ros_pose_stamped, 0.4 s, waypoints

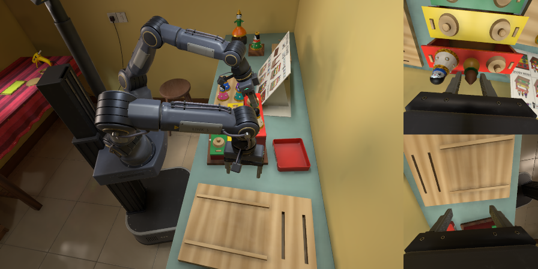R 469 -409 1022, 0 1 -100, -93 36 0, 86. L 587 -103 1052, 33 -8 -94, 20 98 -1, 43. Base. Camera 361 -833 1670, -1 69 -72, 99 -11 -12
right_pose: {position: {x: 0.4692, y: -0.4094, z: 1.0216}, orientation: {x: -0.564, y: 0.825, z: 0.003, w: 0.003}}
right_gripper: {position: 0.0862}
left_pose: {position: {x: 0.5873, y: -0.1026, z: 1.0517}, orientation: {x: 0.098, y: 0.980, z: -0.023, w: 0.171}}
left_gripper: {position: 0.0425}
base: {forward: 0.0000, left: 0.0000, turn_left: 0.000}

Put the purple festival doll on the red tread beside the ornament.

right_pose: {position: {x: 0.4692, y: -0.4093, z: 1.0216}, orientation: {x: -0.564, y: 0.825, z: 0.002, w: 0.003}}
left_pose: {position: {x: 0.5746, y: -0.0951, z: 1.0850}, orientation: {x: 0.100, y: 0.980, z: -0.023, w: 0.171}}
